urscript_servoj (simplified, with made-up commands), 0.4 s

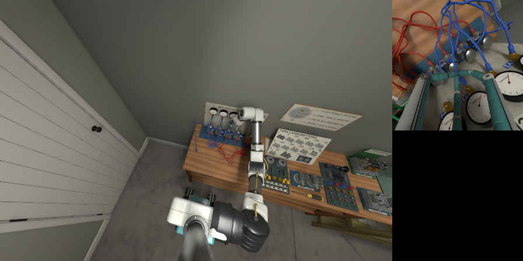R joints 52 16 -19 74 -146 104 172, 703 -126 236, 24 16 -96, 88 39 29, 2, tips 0 -6 199, 9 5 200, -7 1 200. Torso joints 535. Base. Camera 42 10 1184, 49 13 -86, 25 -97 0
servoj([0.9061, 0.2786, -0.3243, 1.2896, -2.5547, 1.8104, 3.0075])
rq_move(252)
set_thumb([0.000, -0.006, 0.199])
set_index([0.009, 0.005, 0.200])
set_middle([-0.007, 0.001, 0.200])
set_torso([0.535])
set_base([0.000, 0.000, 0.0000])

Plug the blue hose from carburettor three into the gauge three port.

servoj([0.9210, 0.2701, -0.3266, 1.2478, -2.5624, 1.7878, 2.9925])
rq_move(199)
set_thumb([0.000, 0.019, 0.188])
set_index([-0.026, -0.015, 0.182])
set_middle([0.025, -0.015, 0.182])
